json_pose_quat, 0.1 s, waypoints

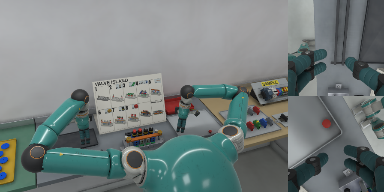R 367 -158 85, -4 2 -100, -86 52 4, 24, tips 0 -21 146, 12 20 146, -12 20 147. L 362 365 154, 0 0 -100, 100 0 0, 28, tips 0 23 145, 12 -22 147, -12 -23 147. Base. Camera -485 438 982, 76 -32 -57, -35 -94 7
{"right": {"position": [0.367, -0.158, 0.085], "rotation": [0.011, 0.492, -0.871, -0.017], "gripper": 0.024, "thumb": [0.000, -0.021, 0.146], "index": [0.012, 0.020, 0.146], "middle": [-0.012, 0.020, 0.147]}, "left": {"position": [0.362, 0.365, 0.154], "rotation": [0.001, 0.705, 0.709, 0.000], "gripper": 0.028, "thumb": [0.000, 0.023, 0.145], "index": [0.012, -0.022, 0.147], "middle": [-0.012, -0.023, 0.147]}, "base": [0.000, 0.000, 0.000]}

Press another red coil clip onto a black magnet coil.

{"right": {"position": [0.362, -0.199, 0.070], "rotation": [0.013, 0.702, -0.712, -0.011], "index": [0.012, 0.021, 0.146]}, "left": {"rotation": [0.002, 0.708, 0.706, 0.001], "thumb": [0.000, 0.022, 0.145], "index": [0.012, -0.021, 0.146]}}
